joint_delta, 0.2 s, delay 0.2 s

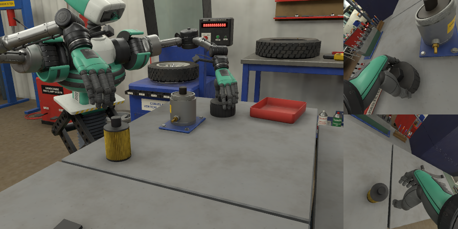R joints 117 64 -87 100 -104 76 -139, 593 -290 177, 0 1 -100, 100 -6 0, 54, tips 15 12 124, 21 81 126, 4 81 125, -12 82 122, -27 84 109. L joints 128 70 -120 104 100 -46 -4, 560 272 50, 0 -1 -100, -83 56 0, 94, tips 15 5 124, 21 -105 125, 3 -102 126, -13 -98 122, -28 -98 105. Torso joints 179. Base. Camera 1255 -670 369, -69 66 -30, 69 72 -2

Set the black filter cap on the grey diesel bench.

R501500500500500501500501t500500500i500500500m500500500r500500500l500500500 L499501496501497505502485t501455496i496524504m502518499r503507500l500500500 B500500500
